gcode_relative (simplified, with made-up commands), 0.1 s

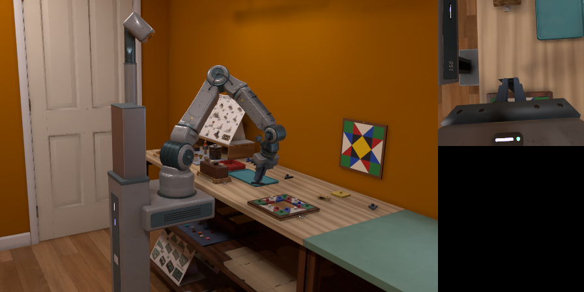R 387 -126 95, -2 39 -92, 100 5 -1, 12. Base. Camera -696 -1499 604, 53 82 -21, 85 -53 2

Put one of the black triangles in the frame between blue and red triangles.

G91 G1 X9.6 Y-21.9 Z-1.5 A0.0 B0.1 C-0.4 S0.0
